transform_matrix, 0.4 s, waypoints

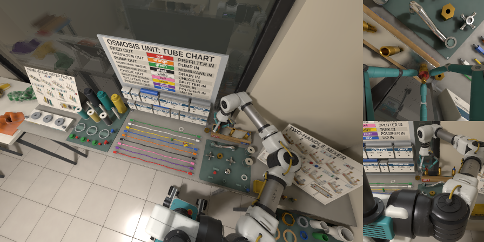R 638 -44 62, 0 0 -100, -24 97 0, 33, tips 0 -22 167, 20 11 167, -20 11 168. Base. Camera 102 19 971, 47 19 -86, 36 -93 0
matrix: -0.971 -0.238 -0.003 0.638 -0.238 0.971 0.001 -0.044 0.002 0.002 -1.000 0.062; gripper: 0.033; thumb: 0.000 -0.022 0.167; index: 0.020 0.011 0.167; middle: -0.020 0.011 0.168
base: 0.000 0.000 0.000

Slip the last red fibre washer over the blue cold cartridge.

matrix: -0.962 -0.271 -0.003 0.589 -0.271 0.962 0.012 -0.048 -0.001 0.012 -1.000 0.093; thumb: 0.000 -0.023 0.167; middle: -0.020 0.012 0.168
